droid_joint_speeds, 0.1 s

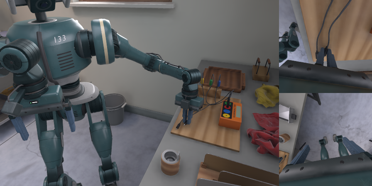R joints 112 10 -100 91 -68 84 -102, 416 28 260, 0 0 -100, 0 -100 0, 110. L joints -40 44 47 112 62 -93 -65, 236 530 38, 13 -6 -99, 79 61 7, 10. Torso joints 362. Base. Camera 846 190 598, -84 17 -52, 23 97 -4

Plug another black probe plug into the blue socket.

[0.00, 0.00, 0.00, -0.01, 0.00, 0.00, 0.00, 0.00, -0.28, -0.04, 0.29, 0.51, -0.51, 0.17, -0.23, 1.00, 0.000, 0.000, 0.000, 0.00]
